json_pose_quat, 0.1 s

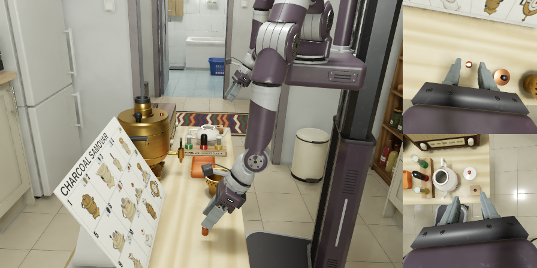R 342 -258 186, 47 17 -87, 35 -94 0, 46. L 270 479 53, 50 7 -86, 16 -99 1, 40. Base. Camera 122 1208 608, 21 -90 -38, -97 -24 2
{"right": {"position": [0.342, -0.258, 0.186], "rotation": [0.044, -0.951, -0.170, -0.254], "gripper": 0.046}, "left": {"position": [0.270, 0.479, 0.053], "rotation": [0.018, -0.962, -0.076, -0.263], "gripper": 0.040}, "base": [0.000, 0.000, 0.000]}

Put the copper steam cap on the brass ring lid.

{"right": {"position": [0.342, -0.258, 0.185]}, "left": {"position": [0.280, 0.481, 0.034], "rotation": [0.018, -0.962, -0.077, -0.263]}}
